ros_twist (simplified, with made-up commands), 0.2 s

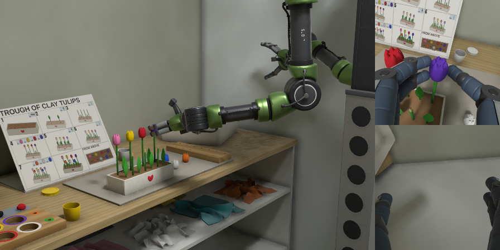R 572 -253 372, 99 -7 -12, 12 0 99, 126, tips 0 -75 146, 12 74 147, -12 74 147. L 496 434 184, 89 29 -35, 32 -95 4, 22, tips 0 22 146, 12 -17 146, -12 -17 146. Base. Camera -872 1472 611, 73 -64 -23, -66 -75 0

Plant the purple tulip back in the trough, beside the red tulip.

right_twist: {linear: {x: 0.000, y: 0.000, z: 0.000}, angular: {x: 0.00, y: 0.00, z: 0.00}}
right_gripper: {position: 0.126}
right_thumb: {thumb_x: 0.000, thumb_y: 0.000, thumb_z: 0.000}
right_index: {index_x: 0.000, index_y: 0.000, index_z: 0.000}
right_middle: {middle_x: 0.000, middle_y: 0.000, middle_z: 0.000}
left_twist: {linear: {x: 0.000, y: 0.000, z: 0.000}, angular: {x: 0.00, y: 0.00, z: 0.00}}
left_gripper: {position: 0.029}
left_thumb: {thumb_x: 0.000, thumb_y: 0.026, thumb_z: 0.002}
left_index: {index_x: 0.000, index_y: -0.032, index_z: 0.002}
left_middle: {middle_x: 0.000, middle_y: -0.029, middle_z: 0.002}
cmd_vel: {linear: {x: 0.000, y: 0.000}, angular: {z: 0.00}}
